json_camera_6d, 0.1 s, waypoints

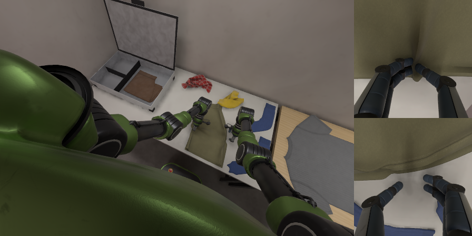R 396 128 978, 1 42 91, 28 -87 40, 42, tips 0 -30 146, 12 29 147, -12 29 147. L 144 64 1018, 0 43 90, -41 83 -39, 1, tips 0 12 143, 12 -7 145, -12 -5 146. Base. Head 26 64. Camera 967, 0 -43 -90
{"right": {"position": [0.396, 0.128, 0.978], "rotation": [-0.959, -0.254, 0.127, 0.284, -0.872, 0.398], "gripper": 0.042, "thumb": [0.000, -0.030, 0.146], "index": [0.012, 0.029, 0.147], "middle": [-0.012, 0.029, 0.147]}, "left": {"position": [0.144, 0.064, 1.018], "rotation": [0.914, 0.368, -0.171, -0.406, 0.825, -0.393], "gripper": 0.001, "thumb": [0.000, 0.012, 0.143], "index": [0.012, -0.007, 0.145], "middle": [-0.012, -0.005, 0.146]}, "base": [0.000, 0.000, 0.000], "head": [0.454, 1.124]}

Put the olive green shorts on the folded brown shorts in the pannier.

{"right": {"position": [0.392, 0.121, 0.959], "rotation": [-0.951, -0.276, 0.141, 0.309, -0.884, 0.351], "gripper": 0.041, "thumb": [0.000, -0.030, 0.146], "index": [0.012, 0.029, 0.147], "middle": [-0.012, 0.029, 0.147]}, "left": {"position": [0.142, 0.066, 1.020], "rotation": [0.914, 0.368, -0.172, -0.406, 0.829, -0.384], "gripper": 0.000, "thumb": [0.000, -0.011, 0.130], "index": [0.012, 0.012, 0.135], "middle": [-0.012, 0.016, 0.134]}, "base": [0.000, 0.001, -0.001], "head": [0.454, 1.124]}
